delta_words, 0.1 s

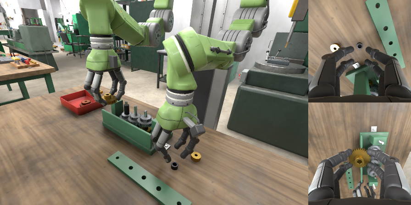R -142 201 443, -1 100 0, 61 1 79, 33, tips 19 -25 146, 18 25 146, -18 26 146, -18 -26 146. L 60 292 308, 0 100 1, -94 0 -33, 27, tips 18 22 146, 18 -22 146, -18 -22 146, -18 21 146. Base. Camera 1176, 1 44 90, 100 -3 0

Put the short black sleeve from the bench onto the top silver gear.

R right 54 up 4 away 4 tipaway 0 close 15t499517494i500475491m500474491r500525492 L right 0 tipaway 0 open 1t500500499i500500500m500500500r500500499 B500500500
